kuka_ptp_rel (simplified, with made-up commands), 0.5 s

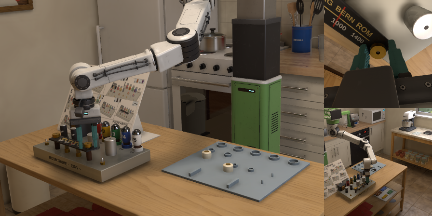R joints -35 71 95 70 -74 -79 91, 878 -51 102, 0 0 -100, -79 61 0, 35. Torso joints 518. Base. Camera 1754 1078 608, -71 -65 -27, -66 75 -5

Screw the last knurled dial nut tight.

PTP_REL {A1 -0.33, A2 -3.77, A3 -5.58, A4 0.28, A5 5.46, A6 -3.86, A7 -58.64}
SET_torso({t1 1.0})
